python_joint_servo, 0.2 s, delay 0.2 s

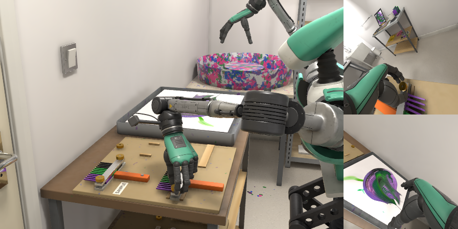R joints 162 81 -95 98 96 -105 18, 424 -420 333, 0 0 -100, 100 0 0, 96, tips 15 -12 123, 21 106 124, 4 106 125, -13 107 122, -28 104 102. L joints 136 50 -125 96 99 -115 165, 485 347 51, 0 0 -100, 62 -79 0, 33, tips 15 -23 124, 24 -71 125, 6 -70 125, -10 -41 66, -22 -39 59. Torso joints 152. Base. Camera 243 1273 577, 25 -91 -32, -96 -26 0
right.servo_j([2.830, 1.406, -1.660, 1.710, 1.668, -1.830, 0.314])
right.gripper.move(0.096)
right.move_thumb(0.015, -0.012, 0.123)
right.move_index(0.021, 0.106, 0.124)
right.move_middle(0.004, 0.106, 0.125)
right.move_ring(-0.013, 0.107, 0.122)
right.move_little(-0.028, 0.104, 0.102)
left.servo_j([2.368, 0.879, -2.184, 1.675, 1.730, -2.000, 2.873])
left.gripper.move(0.033)
left.move_thumb(0.015, -0.023, 0.124)
left.move_index(0.024, -0.071, 0.125)
left.move_middle(0.006, -0.070, 0.125)
left.move_ring(-0.010, -0.041, 0.066)
left.move_little(-0.022, -0.039, 0.059)
torso.move(0.152)
base.move(0.000, 0.000, 0.000)

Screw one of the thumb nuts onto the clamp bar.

right.servo_j([2.827, 1.408, -1.662, 1.711, 1.668, -1.827, 0.313])
left.servo_j([2.358, 0.853, -2.200, 1.614, 1.799, -2.004, 2.958])
left.gripper.move(0.032)
left.move_index(0.023, -0.070, 0.125)
left.move_ring(-0.010, -0.040, 0.066)
left.move_little(-0.021, -0.039, 0.059)
torso.move(0.153)
